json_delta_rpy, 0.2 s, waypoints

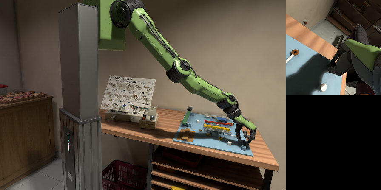R 460 -595 861, 0 -2 -100, 41 -91 2, 7, tips 15 30 124, 15 61 126, 6 43 71, -10 41 62. Base. Camera -460 -841 1235, 67 72 -20, 74 -68 4

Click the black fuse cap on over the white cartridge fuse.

{"arm": {"position": {"x": -29.9, "y": 48.0, "z": 32.3}, "rotation": {"roll": -4.1, "pitch": 1.5, "yaw": 9.4}, "grip": 0.00, "thumb": {"thumb_x": 1.0, "thumb_y": 8.1, "thumb_z": -2.1}, "index": {"index_x": 1.0, "index_y": -7.3, "index_z": -2.2}, "middle": {"middle_x": 0.0, "middle_y": 0.1, "middle_z": -4.4}, "ring": {"ring_x": 0.0, "ring_y": 0.5, "ring_z": -3.8}}}
